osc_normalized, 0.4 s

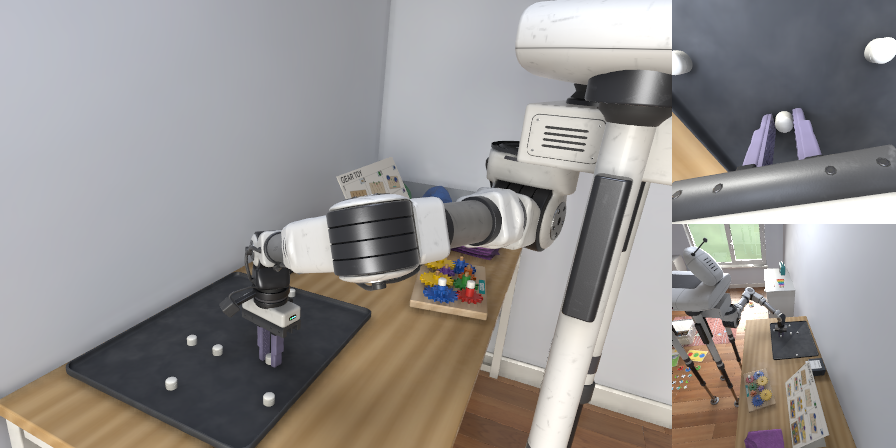R 603 206 18, -1 0 -100, 100 -2 -1, 22. Base. Camera 59 761 553, 56 -77 -32, -80 -60 5

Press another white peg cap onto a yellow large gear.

[0.000, 0.000, 0.040, 0.000, 0.000, 0.000, 1.00, 0.000, 0.000, 0.000]
